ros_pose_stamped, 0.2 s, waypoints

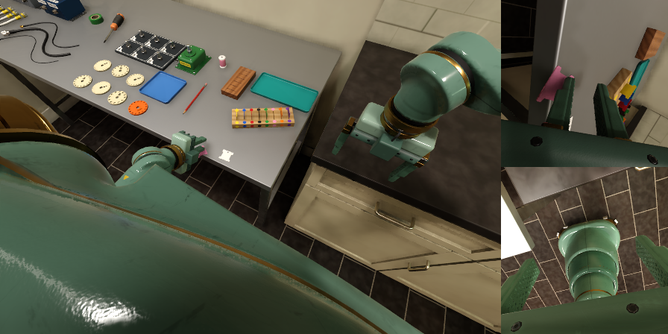R 405 -47 219, 0 0 -100, 0 -100 0, 110. L 341 382 26, 80 6 -60, 59 5 80, 23. Camera 91 34 606, 40 25 -88, 53 -85 0
right_pose: {position: {x: 0.4048, y: -0.0475, z: 0.2191}, orientation: {x: 1.000, y: 0.000, z: 0.000, w: 0.000}}
right_gripper: {position: 0.1100}
left_pose: {position: {x: 0.3413, y: 0.3817, z: 0.0255}, orientation: {x: 0.604, y: 0.658, z: 0.329, w: 0.306}}
left_gripper: {position: 0.0233}

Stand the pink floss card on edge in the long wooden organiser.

right_pose: {position: {x: 0.4051, y: -0.0466, z: 0.2191}, orientation: {x: 1.000, y: 0.000, z: 0.000, w: 0.000}}
left_pose: {position: {x: 0.3342, y: 0.3817, z: 0.0334}, orientation: {x: 0.607, y: 0.659, z: 0.328, w: 0.301}}
left_gripper: {position: 0.0242}
